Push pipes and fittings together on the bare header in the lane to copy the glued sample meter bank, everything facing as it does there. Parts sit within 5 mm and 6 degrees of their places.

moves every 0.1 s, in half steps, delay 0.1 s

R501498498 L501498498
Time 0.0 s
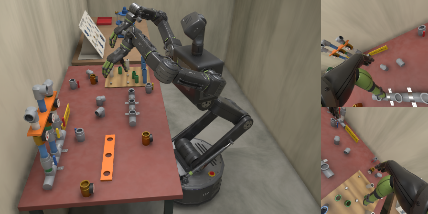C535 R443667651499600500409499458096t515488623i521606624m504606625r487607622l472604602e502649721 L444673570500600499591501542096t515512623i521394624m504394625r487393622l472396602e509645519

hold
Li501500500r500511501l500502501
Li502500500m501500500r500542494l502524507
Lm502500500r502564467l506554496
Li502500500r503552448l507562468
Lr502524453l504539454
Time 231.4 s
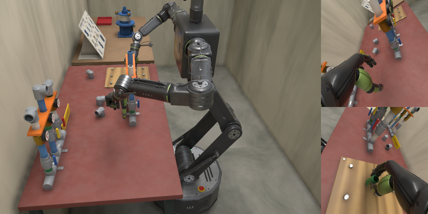C535 R459717661500600500464500407017t516533623i524565625m506565625r491541558l479540552e522632717 L457686500500600500553500415064t515493624i524414625m507414625r490460566l479461560e536631450

R503398487497500500500t503525490i498486495m500487494r499501499
R502398478t502523491i498487496m499488495r500502499l500501499
R501400470t502521492i498488496m499489495
R502404461t502520493i498489497m500490496
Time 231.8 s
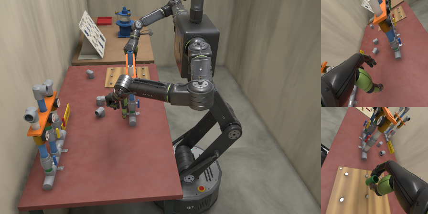C535 R459696659499600499464499407018t516533623i524565625m506565625r490542556l478541551e528628718 L457686500500600501553500415064t515493624i524414625m507414625r490460566l479461560e536631450

R503406454498498499500
R502412446
R501416437498500499500
R501422430
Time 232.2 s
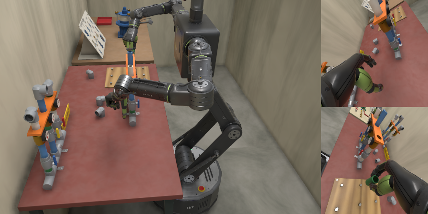C535 R460676649500600498465498406018t515532623i524565625m506565625r490543556l478542551e525628717 L457686500500600500553500415064t515493624i524414625m507414625r490460566l479461560e536631450

R502428423497500500500t502522492i498489496
R503436418e421502481
R504442414e410494473
R503450408t503523491i498488496m499489496e407490463 Le498498499
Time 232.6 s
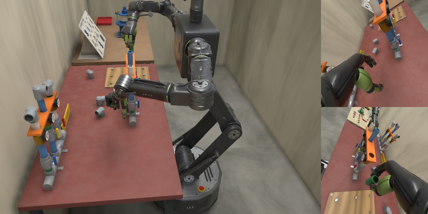C535 R460660632500600497464497407018t515532623i523565625m506565625r490543556l478542551e511629714 L457686500500600500553500415064t515493624i524414625m507414625r490460566l479461560e536631450

R503460406497500500500t503525490m499488495e406488455
R505470412
R505480425i498487496
R505492445t503525490
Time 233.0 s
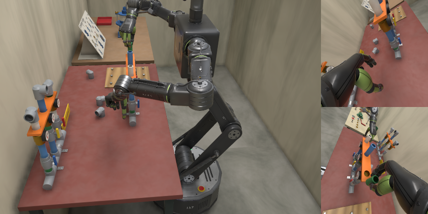C535 R460651612500600496464496407018t516532623i523565625m505565625r490543556l478542551e490627705 L457686500500600501553500415064t515493624i524414625m507414625r490460566l479461560e536631450

R502504468
R501506486
hold
R503500502
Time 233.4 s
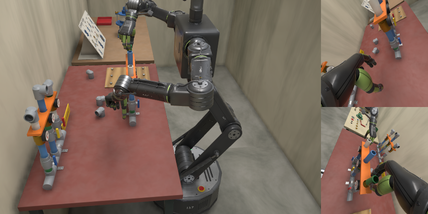C535 R460651603500600496464496407018t516532623i523565625m505565625r490543556l478542551e483626699 L457686500500600501553500415064t515493624i524414625m507414625r490460566l479461560e537631450

hold
hold
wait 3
R502498504
hold
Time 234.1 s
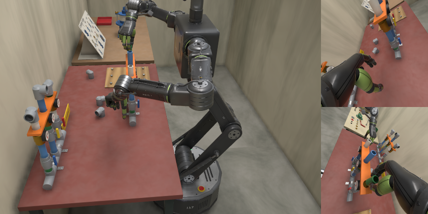C535 R460652603500600496464496407018t516532623i523565625m505565625r490543556l478542551e483626699 L457686500500600501553500415064t515493624i524414625m507414625r490460566l479461560e537631450

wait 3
Rt502524491
hold
hold
R503500502
R503506502
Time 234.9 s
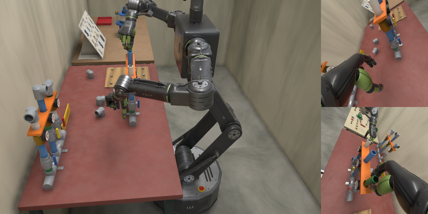C535 R460652603500600496464496407018t515532623i523565625m505565625r490543556l478542551e483626699 L457686500500600501553500415064t515493624i524414625m507414625r490460566l479461560e537631450

R503508502
R505508504501500498500
R503510502t502523491i499488496m500489496
R503510502
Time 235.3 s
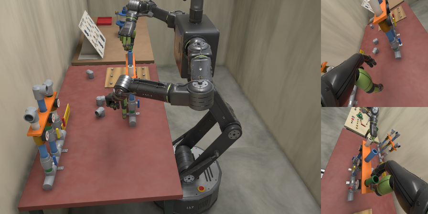C535 R461654604501600496464497407018t515532623i523565625m505565625r490543556l478542551e483627699 L457686500500600501553500415064t515493624i524414625m507414625r490460566l479461560e537631450

R502508501
R502508501
R503508500
R501508498
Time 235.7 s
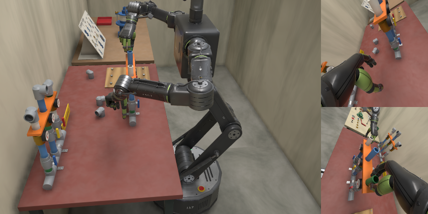C535 R460656604501600496464497407018t515532623i524565625m505565625r490543556l478542551e484628700 L457686500500600501553500415064t515493624i524414625m507414625r490460566l479461560e537631450

R501508498t502522492
R501508498
R502508501
R502508501
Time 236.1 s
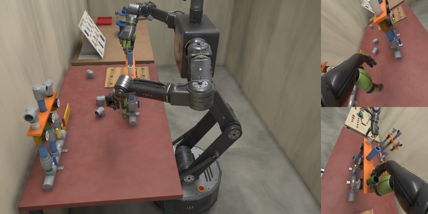C535 R460658603501600496464497407018t515532623i524565625m505565625r490543556l478542551e483629699 L457686500500600501553500415064t515493624i524414625m507414625r490460566l479461560e537631450

R502510501
R502510501m501490496
R503508502
R503508502t502522492
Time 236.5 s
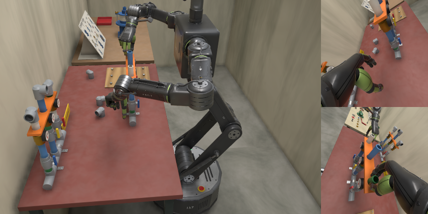C535 R460661603501600496464497407018t515532623i524565625m506565625r490543556l478542551e484630700 L457686500500600501553500415064t515493624i524414625m507414625r490460566l479461560e537631450

R502508501
R502508501
R503508502
R502498501
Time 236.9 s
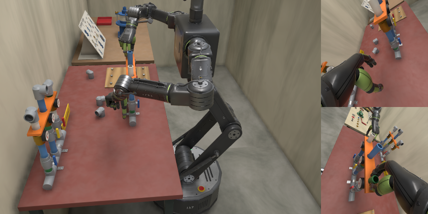C535 R460662603500600496464497407018t515532623i524564625m507565625r490543556l478542551e484631700 L457686500500600501553500415064t515493624i524414625m507414625r490460566l479461560e537631450

R502498501
hold
hold
hold
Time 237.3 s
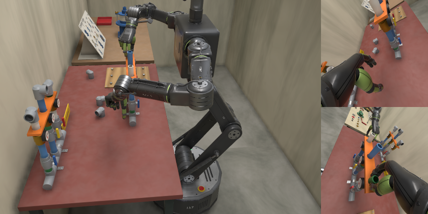C535 R460662603501600497464497407018t515532623i524564625m507565625r490543556l478542551e484631700 L457686500500600501553500415064t515493624i524414625m507414625r490460566l479461560e536631450

Rt504522492m499489496
Rt503517494i498491497m499492497
Rt501506498i499497499m500497499
R502500501t499499500i500501500m501501500
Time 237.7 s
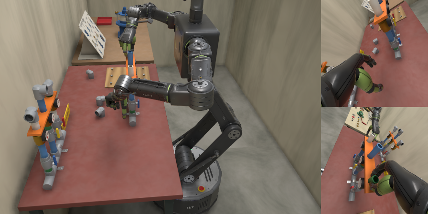C535 R460662603501600496464497407018t515532623i524565625m506565625r490543556l478542551e484631700 L457686500500600501553500415064t515493624i524414625m507414625r490460566l479461560e537631450

Rt499499500i500501500m501502500
R503498502
Rt500497500i500502500m500502500
R502496501t500494500i500504500m500504500r500499501l500500501
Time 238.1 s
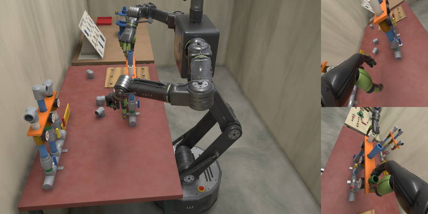C535 R460662603501600497464497407022t515530624i524567625m507568625r490543556l478542551e484631700 L457686500500600501553500415064t515493624i524414625m507414625r490460566l479461560e537631450

R502496501t500492501i500505500m499505500r500498504l500498504
R502494501t500491501i500506500m499506500l500499503
R503484502t500492501i500506500m500505500r500498506l501498505
R500470500m500503500r500499505l501500503
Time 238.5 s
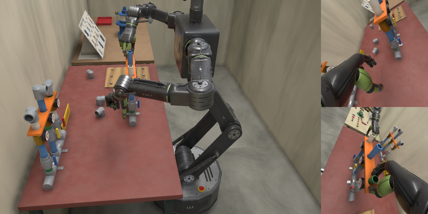C535 R460661603501600497464497407037t515522624i524573625m506574625r490541559l478540554e484631700 L457686500500600501553500415064t515493624i524414625m507414625r490460566l479461560e537631450

R491454495500494500500r500500504l500500503
R476448492500490500500t500495500i500504500m500504500r500500502l500500502
R451484482500484500500t500495500i500505500m500505500r500500502
R428530472502482501500r500500502l500500501
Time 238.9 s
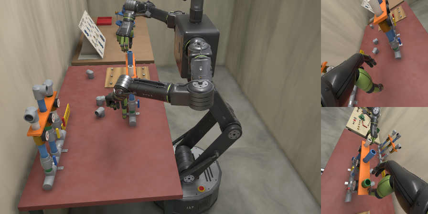C535 R456652602501600496469497405047t515516625i524578625m506578625r490541564l478540558e481628697 L457686500500600501553500415064t515493624i524414625m507414625r490460566l479461560e537631450

R421558468502480501500r500500502l500500501
R422566470502480501500
R428572472502480501500e466534453
R433574473500480503500e470532454
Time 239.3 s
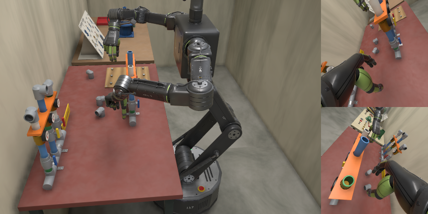C535 R439665595502600498484499401053t515513625i524581625m506581625r490540566l478540559e472634687 L457686500500600501553500415064t515493624i524414625m507414625r490460566l479461560e536631450

R436578475499480502500l501499501
R440584476500480503500
R445588480500482503500
R452592483500482503500
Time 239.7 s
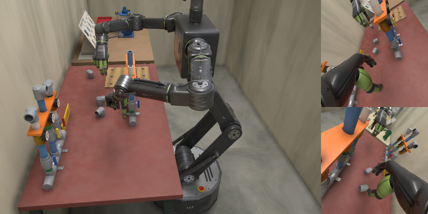C535 R425683589501600499500499400053t515513625i524581625m506581625r490540566l479539560e465642675 L457686500500600501553500415064t515493624i524414625m507414625r490460566l479461560e537631450

R461596485500480503500
R470594489500480503500e489538446
R481584492500484503500e494532455
R490570497500488503500e499528466
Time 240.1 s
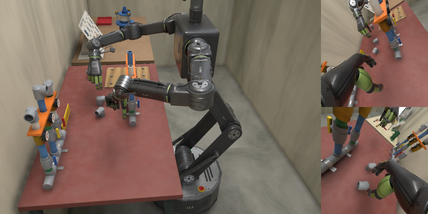C535 R417704586501600500514500401053t515513625i524581625m506581625r490540566l479539560e462651663 L457686499500600501553500415064t515493624i524414625m507414625r490460566l479461560e537631450

R497550500500490503500
R499528502
R502510501500498500500
hold
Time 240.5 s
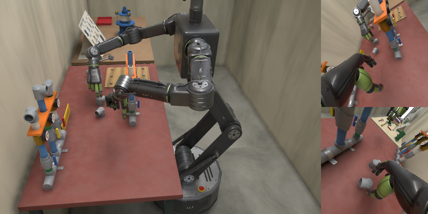C535 R416714585500600500520500402053t515513625i524581625m506581625r490540566l479539560e462656658 L457686500500600501553500415064t515493624i524414625m507414625r490460566l479461560e537631450

hold
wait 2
R499506502
R496518499499498502500
R496532499
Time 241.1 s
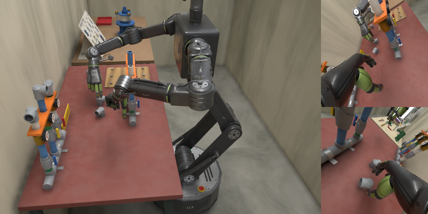C535 R416714585500600500520500402053t515513625i524581625m506581625r490540566l479539560e462657657 L457686500500600501553500415064t515493624i524414625m507414625r490460566l479461560e537631450

R500540500
R502540501
R502532501t501501500i500499500
R503520502t501507499i499496500m500497499r500500499l500500499
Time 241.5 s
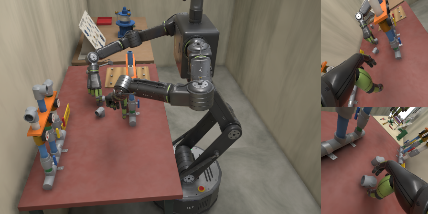C535 R415723585500600500521500402053t515513625i524581625m506581625r490540566l479539560e463660654 L457686499500600501553500415064t515493624i524414625m507414625r490460566l479461560e537631450

R503512502t500501500i500499500m500499500r499500500l500501500
Rt500509499i499495500m500495499r500500499l500501499
R502500501t500498500i500500501m500499500r500500501l500500501
Ri500501500r501500500
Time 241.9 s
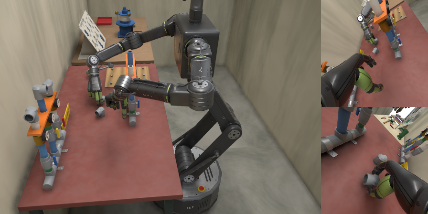C535 R415726585500600500521500402047t515517624i524578625m506579625r490540566l479539559e464662653 L457686500500600501553500415064t515493624i524414625m507414625r490460566l479461560e537631450

Ri500502500
hold
Rr499500500
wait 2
Rt500503500i500498500m500499500l500500499
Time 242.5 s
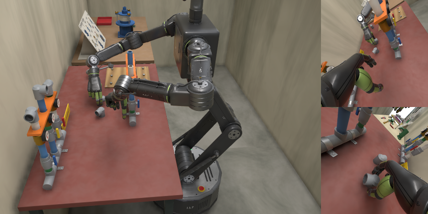C535 R415726585500600500521500402048t515515624i523579625m506578625r490540566l479539560e464662653 L457686500500600501553500415064t515493624i524414625m507414625r490460566l479461560e537631450

R502500501t500510499i500495500m500496500r500500498l500500498
Rt500506500i500497500m500498500r501500500l500500499
Rt501518496i499491498m500491498r500500498l501500498
Rt500497501i500499500m500499501r500500501l501500501
Rt500498501m500498501
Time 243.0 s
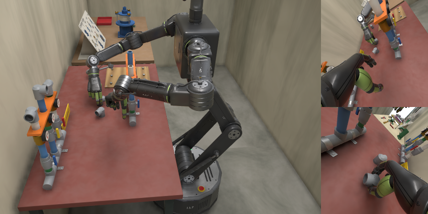C535 R415726585500600500521500402035t515524624i523574625m506574624r490540565l478539559e464662652 L457686500500600501553500415064t515493624i524414625m507414625r490460566l479461560e537631450

R503498502t500502500i500498500m500499500r500500501l500500501
Rt501513497i500493499m500495498r500500497l500500498
Rt500499500i500499500m500499500r500500501l500500501
Rt500501500i500499500m500499500r500500501l500500501
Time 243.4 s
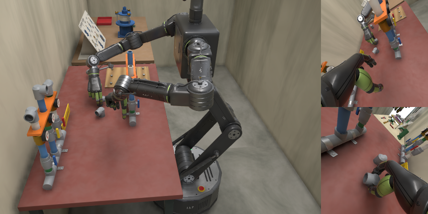C535 R415727585500600500521500402032t516525624i523572625m506572625r490540565l479539559e464662653 L457686500500600501553500415064t515493624i524414625m507414625r490460566l479461560e537631450

Rt500510498i499495499m500495499r500501500l500500499
R502496501t502522494i499490498m499490497r500500497 L500498503t500495500i500505500m500505500
R502494501t503533488i499484496m499485495l501500497 L488500509
R502492501t504535486i498482495m499483494r500500497l501501497 L472502516
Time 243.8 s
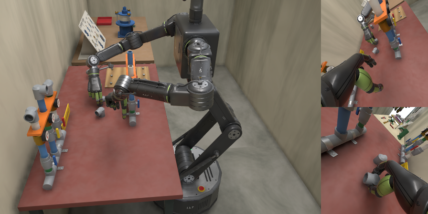C535 R415726585500600500521500402031t516526624i523572625m506571625r490541565l478539558e464662653 L457686500500600501553500415062t515492625i524415625m507415625r490460566l479461560e537631450

R500482503t503534486i498481494m500482493r500500497 L448508528500498500500t500492500i500504500m499504500l500500499
R500468503t503532487i498482495m500482494l501501498 L427514542500496500500t499500500i500501500m499500500l500501500
R503440502500504500500t502530489i498483496m500484495r500500497l500500498 L415518553499496502500t500491499i500505499m500505499r500500499l500500499
R506416502500506500500t502527490i498485496m500485495l500500498e493458532 L415520560499496502500t500502500i500499500m500499500r500500501l500500501
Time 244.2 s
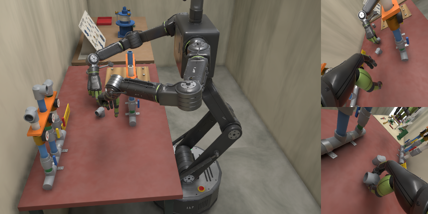C535 R415723585500600500521500402029t516527624i524571625m506571625r490540561l479540555e463661654 L446688505501600501554500416050t515485625i523420626m506420625r490460566l479461559e524632453

R509400502500510500500t502524492i498487497m500488496r500501497l500500498 L423522567499496502500t500502500
R513396500500512500500t501519494i499490498m500490497r500501497l500501498 L429524571499496502500r500500501e412512548
R520396498498512499500t501516495i499491498m500491497 L436528579499496502500e415508553
R524396498498510499500t500514496i499492498m500492497r500501498 L444530585499496502500
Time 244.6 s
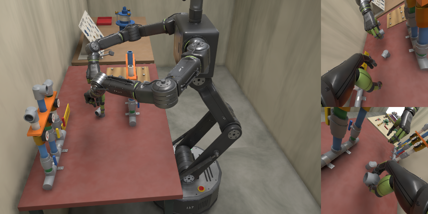C535 R416703584499600500514500401029t516527624i524571625m506571625r490541558l479540552e462651661 L428693518501600500556500417052t515486624i524420625m506419625r490460567l479461560e504636461

R528398499500510500500l500501499 L459534592500496503500
R532400497500512500500t501517495i499491498m500491497r499501499 L475536597500496503500
R538402494498512499500t501521494i498490498m500490497r499502499e498452516 L496540596499496502500
R542402495498512499500t502523493i498489498m500489497 L514540592499496502500
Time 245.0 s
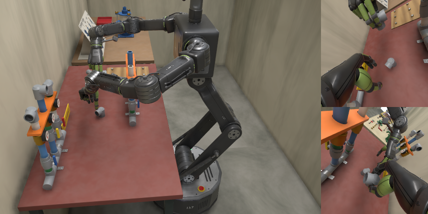C535 R421681583499600499506499400030t515526624i524571625m506570625r490542556l478542551e462642667 L418701538501600500558500419053t515487624i523419625m506419625r490460567l479461560e490639473

R548406494500512500500t502524492i498488497m499488496r500501500 L525538578500496503500
R552408492501512498500t502523493 L530534559e480508525
R557410489500512497500m500489496 L526528535500498500500e491508515
R561414490498512499500 L515518517e495510509
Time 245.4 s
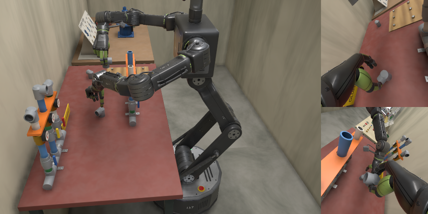C535 R431661582499600499496499400029t516526624i523571625m506570625r490543556l478542551e462632671 L421710555500600500560500420053t515487624i523419625m506419625r490460567l479461560e483642480

R565418488500512500500t501522494i499489498 L508510506e500508503
R570426489501510498500 Le498502503
R575428488500510500500t501521494i499490498m500490497
R578436488500512500500t501520494m500491497
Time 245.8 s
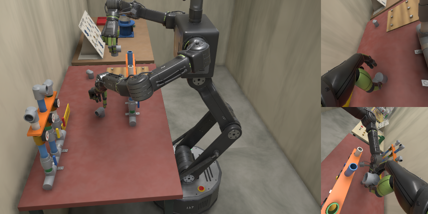C535 R445643579500600499487499401029t515526624i524570625m506570625r490543556l478542551e463621672 L423713557500600500561500421053t515487624i523419625m506419625r490460567l479461560e483643481

R571450487498510499500t501518495i499491498
R561466490498508499500t501516496i499492498m500492498e505466494
R542484495m500493498e506476499
R525498497500502500500t501515496i498493498
